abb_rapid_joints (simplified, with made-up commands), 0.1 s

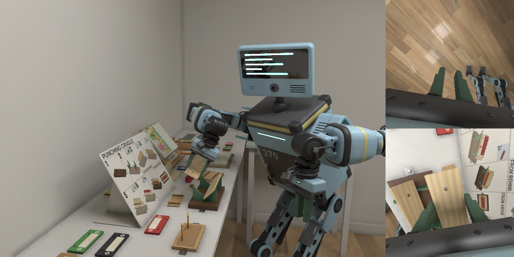R joints 134 10 -96 89 82 -101 30, 551 -48 146, 32 -30 -90, 65 -62 44, 57. L joints -22 113 54 95 105 -90 14, 490 451 139, -1 0 -100, -17 -99 0, 20. Torso joints 379. Base. Camera 1199 1001 562, -51 -84 -19, -85 52 -1
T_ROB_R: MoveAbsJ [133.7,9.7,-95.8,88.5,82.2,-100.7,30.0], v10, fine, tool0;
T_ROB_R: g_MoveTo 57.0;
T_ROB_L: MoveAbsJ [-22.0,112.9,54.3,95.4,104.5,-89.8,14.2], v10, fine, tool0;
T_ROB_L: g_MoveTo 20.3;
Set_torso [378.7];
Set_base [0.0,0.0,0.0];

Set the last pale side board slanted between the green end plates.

T_ROB_R: MoveAbsJ [134.7,6.7,-101.0,93.8,80.1,-100.8,39.0], v300, fine, tool0;
T_ROB_R: g_MoveTo 47.0;
T_ROB_L: MoveAbsJ [-22.0,113.0,54.4,95.4,104.6,-89.8,14.2], v20, fine, tool0;
Set_base [0.0,-0.2,0.0];
